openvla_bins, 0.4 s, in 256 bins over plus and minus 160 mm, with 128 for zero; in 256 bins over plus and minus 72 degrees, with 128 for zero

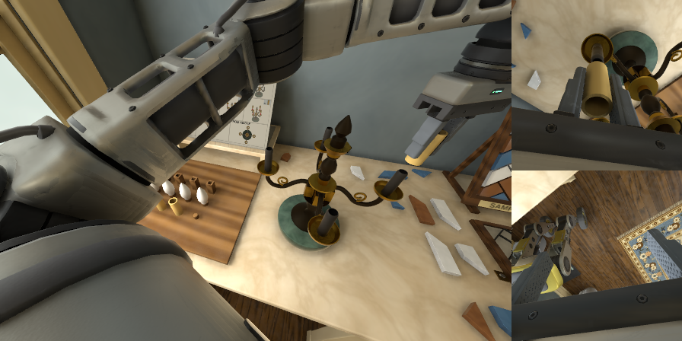R 439 150 -57, 0 72 69, 80 41 -43, 110. L 300 -39 306, 1 72 69, -97 17 -16, 26. Base. Head 36 44. Camera 511, 0 -72 -69

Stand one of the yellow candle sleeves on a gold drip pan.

128 128 128 128 128 128 255 128 144 144 129 127 129 47 128 128 128 128 128
